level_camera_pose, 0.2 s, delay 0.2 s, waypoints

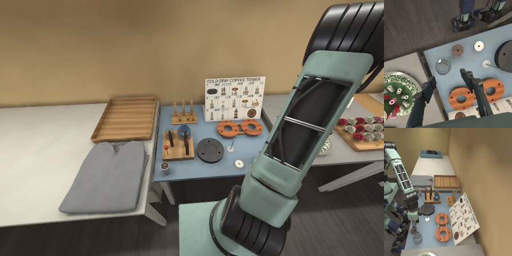R 452 571 418, -1 100 0, -100 -1 -5, 74. Base. Camera 762, 0 76 65, 100 0 0
R613643355499600500400499495074 B500500500

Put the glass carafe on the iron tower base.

R619656353500600500400500496074
